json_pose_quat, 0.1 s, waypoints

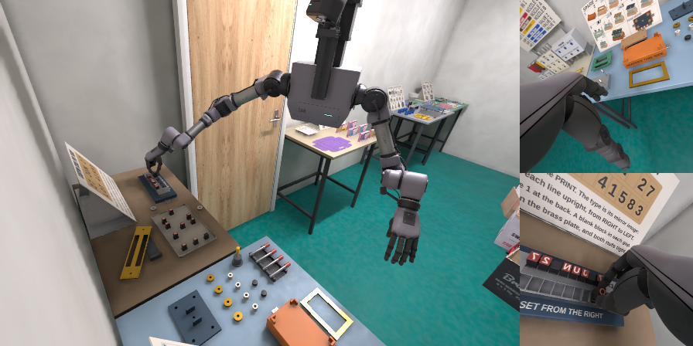R 340 -755 75, 1 0 -100, 69 -72 1, 3, tips 15 34 125, 21 59 126, 5 45 63, -12 43 55, -28 40 51. L 487 386 198, 0 0 -100, -100 0 0, 96, tips 15 12 123, 26 -105 124, 5 -106 125, -16 -106 122, -40 -102 103. Base. Camera 1214 162 795, -81 -29 -51, -38 92 8
{"right": {"position": [0.340, -0.755, 0.075], "rotation": [0.003, 0.928, 0.373, 0.005], "gripper": 0.003, "thumb": [0.015, 0.034, 0.125], "index": [0.021, 0.059, 0.126], "middle": [0.005, 0.045, 0.063], "ring": [-0.012, 0.043, 0.055], "little": [-0.028, 0.040, 0.051]}, "left": {"position": [0.487, 0.386, 0.198], "rotation": [0.000, -0.707, 0.707, 0.000], "gripper": 0.096, "thumb": [0.015, 0.012, 0.123], "index": [0.026, -0.105, 0.124], "middle": [0.005, -0.106, 0.125], "ring": [-0.016, -0.106, 0.122], "little": [-0.040, -0.102, 0.103]}, "base": [0.000, 0.000, 0.000]}

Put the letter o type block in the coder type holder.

{"right": {"position": [0.338, -0.756, 0.070], "rotation": [0.003, 0.927, 0.376, 0.005], "gripper": 0.000, "thumb": [0.018, 0.046, 0.121], "index": [0.020, 0.048, 0.122], "ring": [-0.012, 0.042, 0.056], "little": [-0.027, 0.039, 0.052]}, "base": [-0.001, 0.000, 0.001]}
